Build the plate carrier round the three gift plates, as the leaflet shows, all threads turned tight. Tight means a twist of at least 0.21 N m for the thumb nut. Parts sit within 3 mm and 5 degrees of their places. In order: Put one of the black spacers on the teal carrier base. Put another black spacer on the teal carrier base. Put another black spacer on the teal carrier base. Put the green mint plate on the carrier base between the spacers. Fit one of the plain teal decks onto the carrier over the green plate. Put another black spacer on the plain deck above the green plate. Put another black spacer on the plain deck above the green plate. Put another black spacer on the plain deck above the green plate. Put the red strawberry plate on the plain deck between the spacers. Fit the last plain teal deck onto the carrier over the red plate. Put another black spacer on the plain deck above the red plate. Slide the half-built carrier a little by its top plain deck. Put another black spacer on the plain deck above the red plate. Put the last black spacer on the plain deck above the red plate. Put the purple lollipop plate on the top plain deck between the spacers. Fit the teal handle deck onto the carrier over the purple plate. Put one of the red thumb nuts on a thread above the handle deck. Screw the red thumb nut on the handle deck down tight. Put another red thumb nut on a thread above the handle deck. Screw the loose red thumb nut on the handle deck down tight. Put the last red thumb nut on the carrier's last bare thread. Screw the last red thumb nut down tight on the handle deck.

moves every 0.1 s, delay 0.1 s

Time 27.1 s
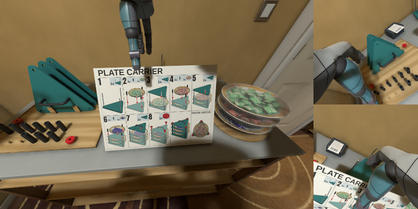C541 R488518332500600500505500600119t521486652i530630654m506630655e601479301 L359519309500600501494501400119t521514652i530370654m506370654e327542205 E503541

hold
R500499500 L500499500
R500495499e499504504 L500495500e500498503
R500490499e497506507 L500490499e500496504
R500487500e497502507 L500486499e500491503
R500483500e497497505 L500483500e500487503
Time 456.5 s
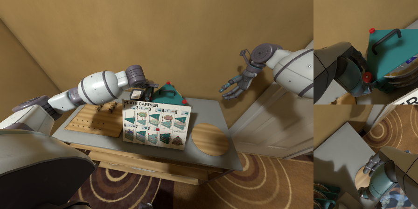C545 R605599376429570491570571504044t522526653i530590654m506590654e648546266 L487613386500600501477501403044t522474653i530410654m505409655e373581323 E522546

L492468501
L480466503
L468469505
L462470506
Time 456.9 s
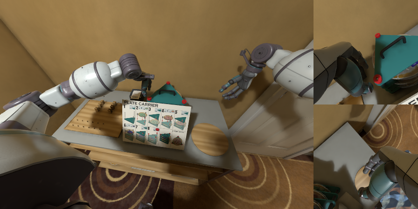C545 R605599376429570491570571504044t522526653i530590654m506590654e647546266 L481600387500600501477501403044t522474653i530410654m505409655e370575324 E522546

L461471505
L464474505
L470478504
L479485503
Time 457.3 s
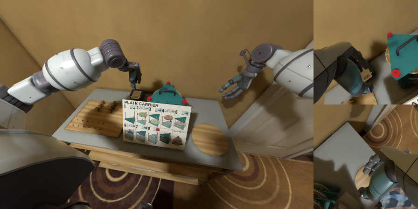C545 R605599376429570491570571505044t522526653i530590654m506590654e648546266 L465588390500600501477501403044t522474653i530410654m505409655e358563316 E522546

L487490503
L494496502
L498499501
hold
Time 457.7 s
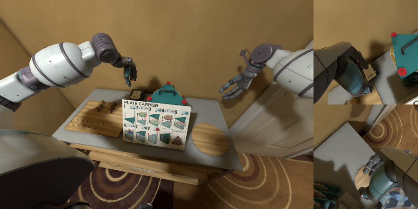C545 R605599376429570491570571504044t522526653i530590654m506590654e648546266 L460584390500600501476501403044t522474653i530410654m505409655e354558312 E522546

hold
hold
hold
hold
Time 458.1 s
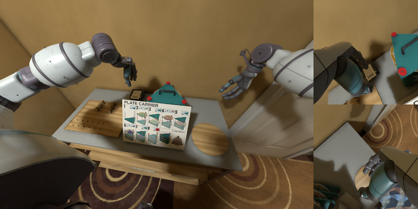C545 R605599376429570491570571505044t522526653i530590654m506590654e648546266 L460584390500600501477501403044t522474653i530410654m505409655e354557312 E522546

hold
hold
hold
hold
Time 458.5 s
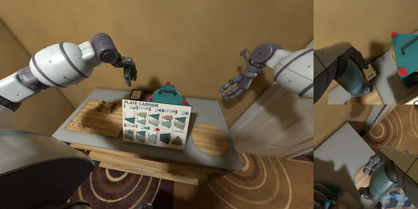C545 R605599376429570491570571505044t522526653i530590654m506590654e648546266 L460584390500600501477501403044t522474653i530410654m505409655e354558312 E522546

done
